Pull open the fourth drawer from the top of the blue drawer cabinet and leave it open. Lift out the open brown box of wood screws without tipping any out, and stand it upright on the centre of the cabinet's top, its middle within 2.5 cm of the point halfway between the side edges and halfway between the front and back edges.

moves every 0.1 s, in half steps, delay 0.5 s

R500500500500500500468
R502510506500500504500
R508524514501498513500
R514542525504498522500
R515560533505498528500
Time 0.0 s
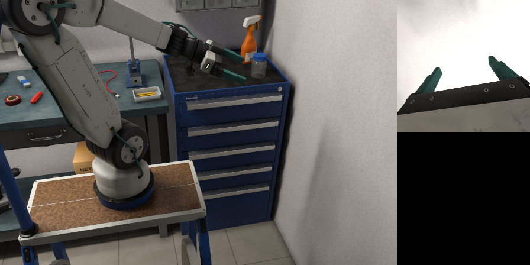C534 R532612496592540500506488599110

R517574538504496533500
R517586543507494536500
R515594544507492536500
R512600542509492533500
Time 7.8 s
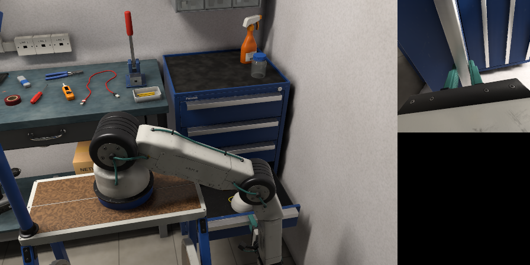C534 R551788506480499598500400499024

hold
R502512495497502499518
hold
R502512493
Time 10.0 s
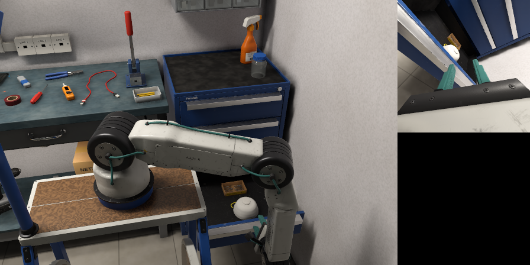C534 R555770491491527596537412528042

R477512573477514524500
R478518575477514524500
R478522575476514522500
R476524576476514522500
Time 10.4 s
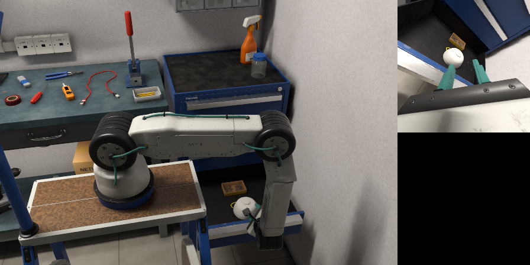C534 R552769505494543590556427539042

R473526575476514522500
R473526575476516520500
R474528577476516520500
R472530577475516518500
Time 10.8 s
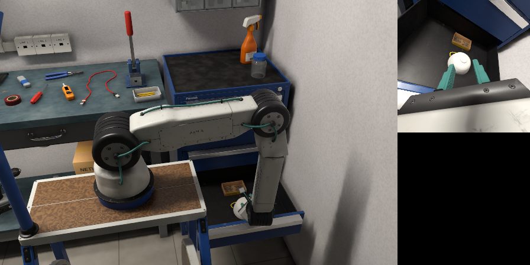C534 R547772520494555583571444543042

R469530576475518518500
R469530574475520518500
R470532572476520516500
R471532565477520513500
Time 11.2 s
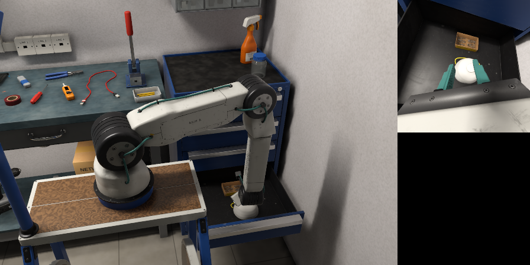C534 R542778537493569572584465542042

R474530555478520511500
R480528542481516507500
R486524531485512506500
R491516521491510504500
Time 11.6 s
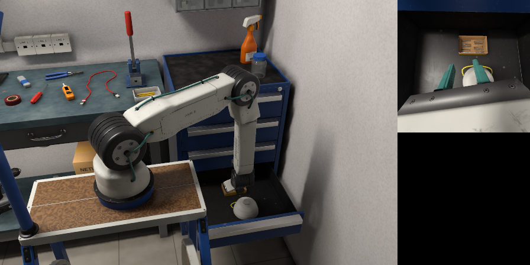C534 R535785554491580559593486534042

R494510513494506502500
R498504507
hold
hold
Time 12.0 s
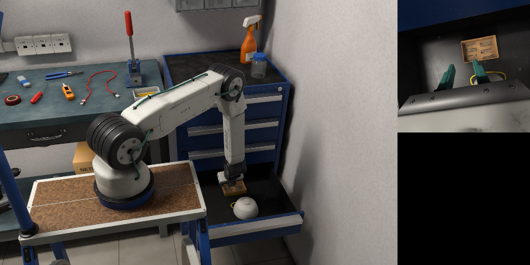C534 R530792565492588547597497522042

R501514508
R502532516
R500546523
R500552528
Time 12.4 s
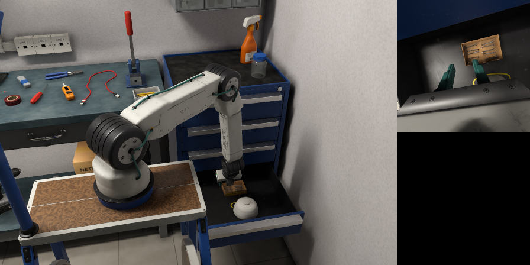C534 R529794568492590544598500518042

R497548525
R497540520
R498530516500500500500
R500520511
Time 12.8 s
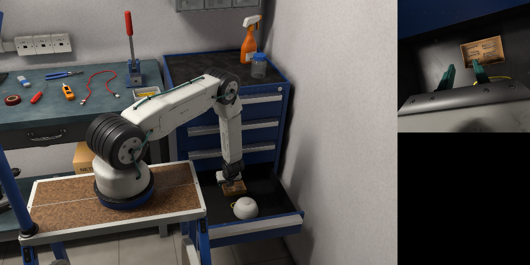C534 R529799570492590544598500519042

R500510504
hold
hold
R500498500500500500460
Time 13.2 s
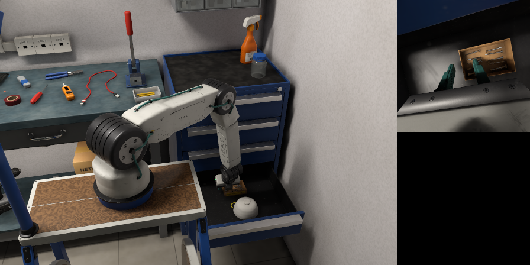C534 R528809576492590544598500519042

R500500500500500500460
R500500500500500500460
hold
hold
R500500500500500500488
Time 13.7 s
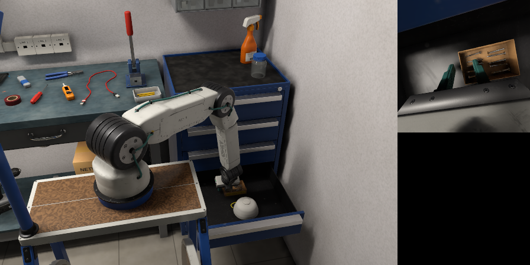C534 R528811577492590544598500519042

R499498498
R502486493
R504472488
R505454479
R504438471500502500500
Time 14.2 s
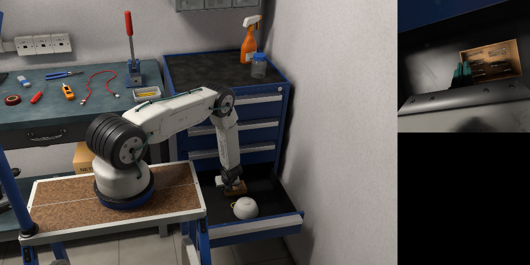C534 R528811577492590544598500519002

R504418466500504500500
R503406463500508500500
R502400461500512500500
R499400460500516500500
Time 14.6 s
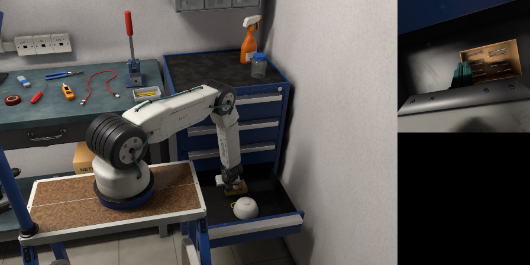C534 R529807574492590544598500519002

R499400460500518500500
R497400460499522503500
R493398466499526503500
R490396474500528500500
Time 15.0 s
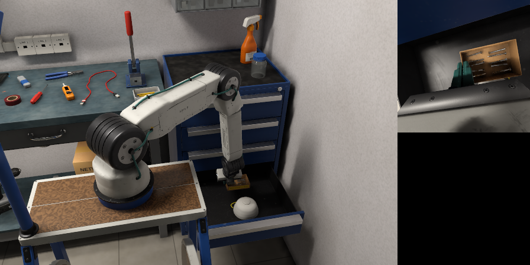C534 R530788567495589544599499513002

R486396482500530500500
R484396487500532500500
R483394494500532500500
R484394498500532500500
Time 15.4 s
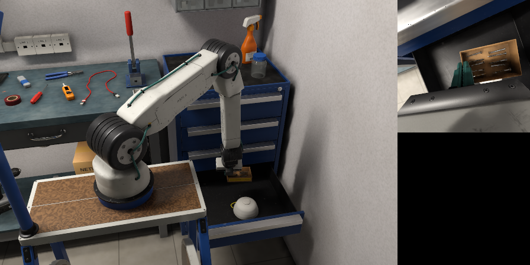C534 R529768559500589545600500500002

R487392499500530500500
R489392500500526500500
R491394504500524500500
R493392505500522500500
